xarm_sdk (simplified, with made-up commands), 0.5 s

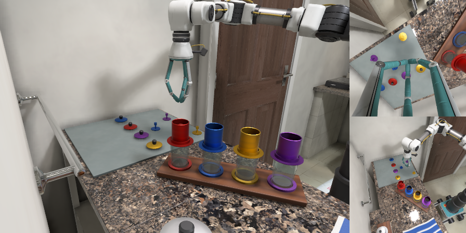R 551 -455 1072, -1 0 -100, 87 50 -1, 0, tips 0 -5 199, 6 3 200, -5 3 200. Base. Camera 1043 194 1310, -55 -76 -35, -81 58 1
arm.set_servo_cartesian([550.7, -455.3, 1071.7, -179.6, 0.1, 120.0])
arm.set_gripper_position(0)
arm.move_thumb(0.0, -5.0, 199.3)
arm.move_index(5.6, 3.1, 200.2)
arm.move_middle(-5.5, 3.4, 199.8)
base.move(0.0, 0.0, 0.0)

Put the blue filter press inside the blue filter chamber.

arm.set_servo_cartesian([578.9, -534.1, 1007.7, -179.6, 0.1, 120.0])
arm.set_gripper_position(116)
arm.move_thumb(0.0, -18.2, 199.3)
arm.move_index(15.2, 9.1, 199.6)
arm.move_middle(-15.1, 9.4, 199.2)
base.move(-0.2, 0.2, 0.0)
